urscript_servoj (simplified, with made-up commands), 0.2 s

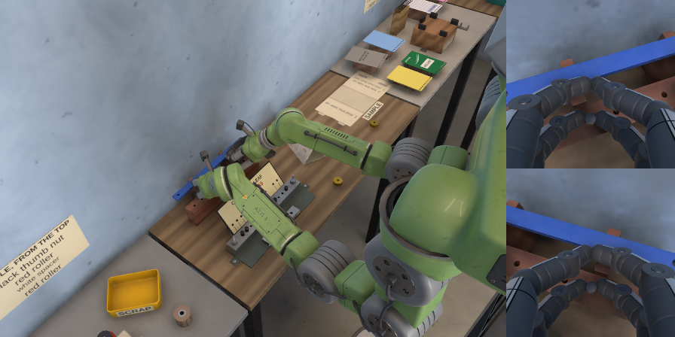R joints -11 -5 64 37 25 -61 94, 697 -52 98, 66 25 -71, 35 -94 0, 0, tips 18 -5 146, 18 8 146, -18 12 147, -18 -11 147. L joints -9 -4 57 46 27 -65 95, 696 66 97, 67 -24 -71, -33 -94 0, 0, tips 18 6 146, 18 -6 146, -18 -12 147, -18 12 147. Torso joints 763. Base. Camera 20 602 1078, 46 -50 -74, -77 -64 -5
right: servoj([-0.1857, -0.0854, 1.1243, 0.6483, 0.4380, -1.0678, 1.6468])
right: rq_move(255)
right: set_thumb([0.018, -0.005, 0.146])
right: set_index([0.018, 0.008, 0.146])
right: set_middle([-0.018, 0.012, 0.147])
right: set_ring([-0.018, -0.011, 0.147])
left: servoj([-0.1591, -0.0655, 0.9977, 0.8079, 0.4652, -1.1345, 1.6623])
left: rq_move(255)
left: set_thumb([0.018, 0.006, 0.146])
left: set_index([0.018, -0.006, 0.146])
left: set_middle([-0.018, -0.012, 0.147])
left: set_ring([-0.018, 0.012, 0.147])
set_torso([0.763])
set_base([0.000, 0.000, 0.0000])

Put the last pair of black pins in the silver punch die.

right: set_thumb([0.018, -0.001, 0.144])
right: set_index([0.018, 0.003, 0.144])
right: set_middle([-0.018, 0.004, 0.145])
right: set_ring([-0.018, -0.003, 0.144])
left: set_thumb([0.018, 0.004, 0.145])
left: set_index([0.018, -0.003, 0.144])
left: set_middle([-0.018, -0.006, 0.145])
left: set_ring([-0.018, 0.006, 0.145])
set_base([0.000, 0.000, 0.0002])
